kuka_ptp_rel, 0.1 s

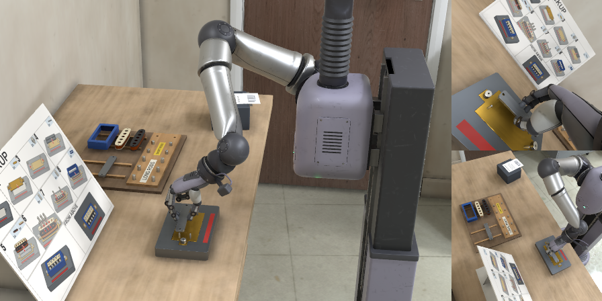R joints 119 -5 66 118 68 77 -51, 366 140 903, 7 0 -100, 100 -2 7, 15, tips 12 25 104, 20 52 106, 5 53 105, -9 36 47. Torso joints 737. Base. Camera 120 1548 1809, 9 -88 -46, -99 -11 1

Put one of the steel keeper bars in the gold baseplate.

PTP_REL {A1 -0.21, A2 -0.03, A3 -0.09, A4 0.01, A5 -0.21, A6 0.15, A7 1.03}
GRIP(0.5)
